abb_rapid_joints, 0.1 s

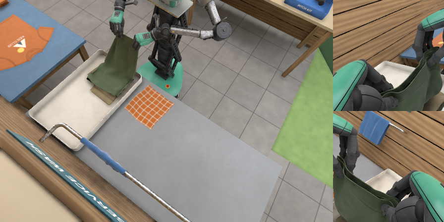R joints 0 25 -23 134 17 -62 22, 411 -48 309, 27 31 -91, 88 31 37, 0, tips 16 45 121, 19 60 126, 3 58 125, -13 51 121, -28 53 109. L joints 17 59 -40 131 33 -34 43, 414 70 307, 22 -45 -86, -83 38 -41, 0, tips 16 -37 125, 21 -53 126, 2 -50 127, -12 -47 121, -28 -49 110. Torso joints 443. Base. Camera 1006 711 1234, -35 -21 -91, -61 79 6
T_ROB_R: MoveAbsJ [0.0,25.2,-23.3,134.3,17.4,-61.7,22.2], vmax, fine, tool0;
T_ROB_R: g_MoveTo 0.0;
T_ROB_R: Set_thumb [16.1,45.3,121.5];
T_ROB_R: Set_index [19.3,60.3,126.2];
T_ROB_R: Set_middle [3.1,57.5,125.0];
T_ROB_R: Set_ring [-12.9,51.2,121.2];
T_ROB_R: Set_little [-27.8,53.0,109.2];
T_ROB_L: MoveAbsJ [17.2,59.3,-40.2,130.5,33.5,-33.5,43.1], vmax, fine, tool0;
T_ROB_L: g_MoveTo 0.0;
T_ROB_L: Set_thumb [15.6,-37.2,125.5];
T_ROB_L: Set_index [20.9,-53.0,126.4];
T_ROB_L: Set_middle [2.3,-50.4,127.2];
T_ROB_L: Set_ring [-12.5,-47.0,121.2];
T_ROB_L: Set_little [-28.0,-48.8,109.6];
Set_torso [443.4];
Set_base [0.0,0.0,0.0];

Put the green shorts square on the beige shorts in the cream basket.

T_ROB_R: MoveAbsJ [-0.1,26.1,-23.1,132.0,19.6,-59.2,20.8], vmax, fine, tool0;
T_ROB_R: Set_thumb [19.8,74.8,104.2];
T_ROB_R: Set_index [19.8,35.0,115.0];
T_ROB_R: Set_middle [4.4,47.1,119.9];
T_ROB_R: Set_ring [-12.9,51.1,121.2];
T_ROB_R: Set_little [-27.8,52.9,109.2];
T_ROB_L: MoveAbsJ [16.2,57.4,-40.7,129.1,31.0,-34.1,43.5], vmax, fine, tool0;
T_ROB_L: Set_thumb [20.8,-81.6,100.5];
T_ROB_L: Set_index [18.7,-26.6,113.3];
T_ROB_L: Set_middle [5.3,-35.6,118.6];
T_ROB_L: Set_ring [-12.5,-46.9,121.1];
Set_base [-0.3,0.0,0.0];
